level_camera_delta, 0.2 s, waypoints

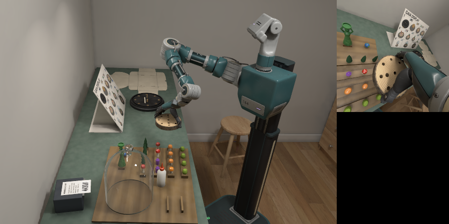R 41 765 1270, 0 100 -1, -81 1 59, 96, tips 15 -24 117, 22 117 117, 4 118 119, -13 115 117, -28 109 99. Base. Camera 965, 3 49 87, 100 -6 0

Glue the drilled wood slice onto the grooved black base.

R480510620501503500500t498518505i499486505m500490502r501494502l500500500 B500500500
